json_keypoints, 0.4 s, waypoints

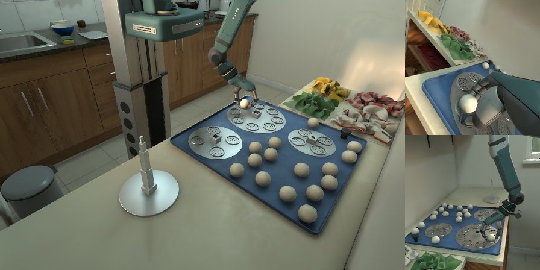R 411 98 27, 8 11 -99, 99 9 9, 40, tips 15 17 124, 21 73 125, 4 71 125. Base. Camera 701 -770 494, -40 70 -59, 85 52 3
{"arm": {"points": [402.2, 84.3, 146.2, 381.8, 95.1, 24.7, 441.1, 100.5, 29.9], "thumb": [14.8, 17.0, 123.8], "index": [21.1, 72.9, 125.1], "middle": [3.9, 70.6, 124.7]}, "base": [0.0, 0.0, 0.000]}

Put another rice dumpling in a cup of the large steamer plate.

{"arm": {"points": [402.1, 84.4, 148.0, 377.0, 94.7, 26.0, 445.9, 100.9, 32.1], "thumb": [14.8, 14.3, 123.8], "index": [21.1, 78.0, 125.0], "middle": [3.9, 78.3, 124.7]}}
